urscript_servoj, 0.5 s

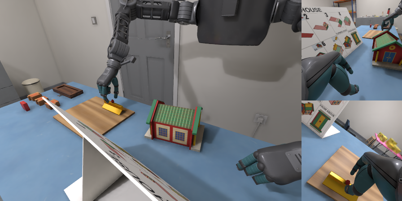R joints 110 59 -134 102 57 -37 63, 591 -339 74, 0 0 -100, 100 -1 0, 19, tips 15 23 125, 15 71 126, 6 43 74, -10 40 66. L joints 57 30 -45 49 96 -76 -34, 647 225 69, -34 -34 -88, -71 71 0, 21, tips 15 -22 124, 16 -73 126, 6 -43 74, -10 -40 66. Torso joints 341. Base. Camera 979 186 397, -69 -53 -48, -59 81 -5
servoj([1.9113, 1.0378, -2.3461, 1.7738, 0.9995, -0.6387, 1.1065]) # right
rq_move(204) # right
set_thumb([0.015, 0.023, 0.125]) # right
set_index([0.015, 0.071, 0.126]) # right
set_middle([0.006, 0.043, 0.074]) # right
set_ring([-0.010, 0.040, 0.066]) # right
servoj([0.9964, 0.5290, -0.7813, 0.8495, 1.6719, -1.3222, -0.6000]) # left
rq_move(199) # left
set_thumb([0.015, -0.022, 0.124]) # left
set_index([0.016, -0.073, 0.126]) # left
set_middle([0.006, -0.043, 0.074]) # left
set_ring([-0.010, -0.040, 0.066]) # left
set_torso([0.341])
set_base([0.000, 0.000, 0.0000])

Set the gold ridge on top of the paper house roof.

servoj([1.7593, 1.0598, -2.2309, 1.7508, 0.9100, -0.6475, 1.1334]) # right
rq_move(241) # right
set_thumb([0.015, 0.032, 0.125]) # right
set_index([0.016, 0.059, 0.126]) # right
servoj([1.0006, 0.5347, -0.7901, 0.8555, 1.6804, -1.3205, -0.5955]) # left
rq_move(200) # left
set_torso([0.338])
